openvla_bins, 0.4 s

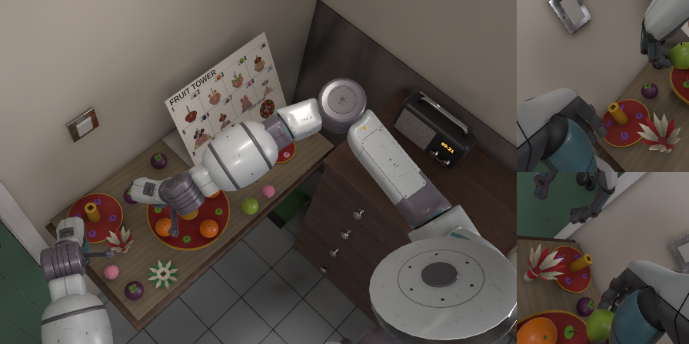R -297 72 1527, 2 14 99, -96 -28 6, 44, tips 21 25 153, 30 90 155, 5 90 155. L -478 204 1442, -9 47 88, 35 84 -42, 56, tips 22 -20 153, 30 -96 155, 5 -96 154. Base. Camera 1577, 9 -47 -88

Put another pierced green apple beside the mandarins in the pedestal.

127 132 133 128 128 128 64 128 128 128 128 128 128 128 128 128 128 128 128 128 128 128 120 128 128 128 128 128 128 128 128 128 128 128 128
